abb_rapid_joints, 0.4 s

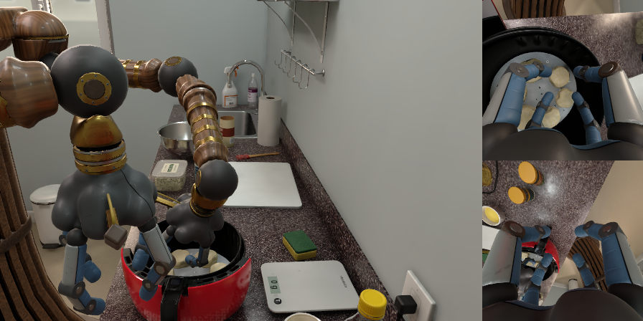R joints 65 100 -82 102 101 -95 -132, 659 -403 1198, 0 0 -100, -99 17 0, 72, tips 0 -45 179, 46 0 179, 0 46 178, -46 0 179. L joints -1 95 -113 67 118 -100 24, 616 -53 1007, -42 35 -84, -64 54 54, 65, tips 0 43 179, 42 0 179, 0 -42 178, -43 0 179. Torso joints 378. Base. Camera 908 -778 1567, -18 90 -40, 98 20 2
T_ROB_R: MoveAbsJ [65.1,100.0,-82.3,102.1,101.1,-95.0,-132.2], vmax, fine, tool0;
T_ROB_R: g_MoveTo 71.6;
T_ROB_R: Set_thumb [0.0,-45.4,178.8];
T_ROB_R: Set_index [45.6,0.0,178.8];
T_ROB_R: Set_middle [0.1,45.8,178.4];
T_ROB_R: Set_ring [-45.7,0.1,178.6];
T_ROB_L: MoveAbsJ [-1.4,94.7,-113.3,67.1,117.6,-100.5,24.3], vmax, fine, tool0;
T_ROB_L: g_MoveTo 65.2;
T_ROB_L: Set_thumb [0.0,42.6,179.0];
T_ROB_L: Set_index [42.4,0.0,179.1];
T_ROB_L: Set_middle [0.4,-42.2,178.5];
T_ROB_L: Set_ring [-42.9,0.2,178.8];
Set_torso [377.6];
Set_base [0.0,0.0,0.0];

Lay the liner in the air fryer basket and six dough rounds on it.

T_ROB_R: MoveAbsJ [65.0,100.1,-82.2,102.1,101.2,-95.1,-132.1], vmax, fine, tool0;
T_ROB_R: Set_thumb [0.0,-45.5,178.8];
T_ROB_R: Set_index [45.4,0.0,178.8];
T_ROB_R: Set_middle [0.1,45.9,178.4];
T_ROB_R: Set_ring [-45.8,0.1,178.6];
T_ROB_L: MoveAbsJ [-0.3,102.2,-109.3,69.6,121.5,-103.4,25.9], vmax, fine, tool0;
T_ROB_L: g_MoveTo 64.8;
T_ROB_L: Set_thumb [0.0,42.7,179.0];
T_ROB_L: Set_index [42.8,0.0,179.2];
T_ROB_L: Set_middle [0.4,-42.2,178.9];
T_ROB_L: Set_ring [-42.5,0.2,178.7];
Set_torso [376.5];
Set_base [0.1,0.0,0.0];
